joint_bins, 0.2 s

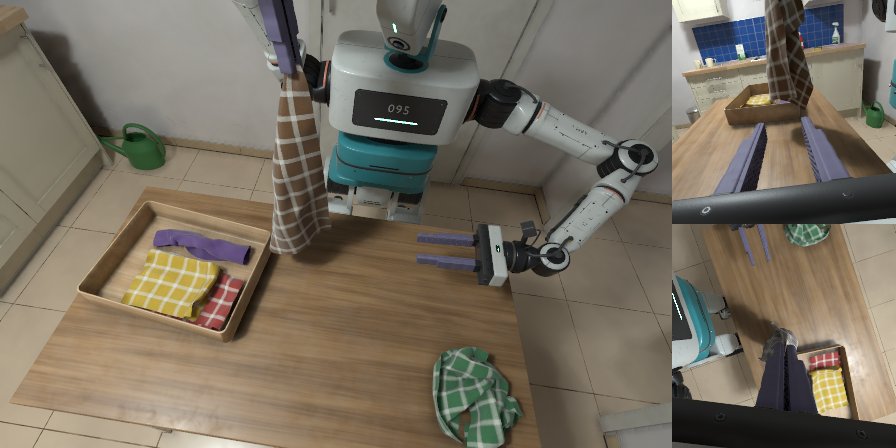R joints 163 25 -124 57 -28 115 -27, 373 -190 547, 10 22 -97, 89 -45 -1, 2. L joints 81 69 -101 108 -5 50 -107, 396 95 172, -3 -99 -14, -100 3 0, 45. Torso joints 305. Base. Camera 829 -77 800, -59 -3 -80, -14 99 6

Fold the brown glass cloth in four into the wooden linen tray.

128 128 128 128 128 128 128 0 128 128 128 128 128 128 128 90 128 128 128 128
